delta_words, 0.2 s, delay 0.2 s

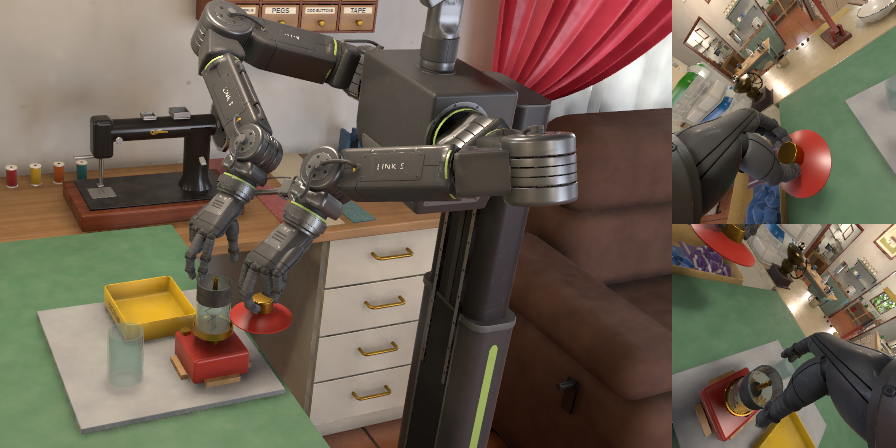R -120 728 1349, 0 100 0, -59 0 -80, 77, tips 13 -6 105, 19 82 107, 5 84 106, -8 34 56, -18 33 50. L -32 670 1151, 0 100 0, 72 0 69, 25, tips 13 -21 104, 20 -59 105, 6 -57 106, -9 -36 47, -18 -35 43. Base. Camera 1793, 5 42 90, 99 -11 0

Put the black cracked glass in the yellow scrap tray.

R left 1 down 42 tipaway 0 open 1t500500499i500503499m500500500r500500501l500500500 L right 0 close 15t501483495i498510497m500508497r500500500l501501501 B500500500
